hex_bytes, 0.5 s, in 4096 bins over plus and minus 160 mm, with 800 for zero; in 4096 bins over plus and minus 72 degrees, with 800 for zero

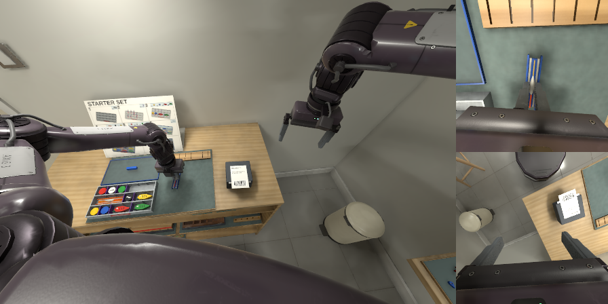R 228 366 323, 0 100 0, -97 0 23, 110. L -253 677 364, 0 100 0, 100 0 -1, 10. Base. Camera 1553, 0 80 60, 100 0 0

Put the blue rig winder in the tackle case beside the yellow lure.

7FF7FE8018008008000007DE7B36347FF7FB792EF0800800800
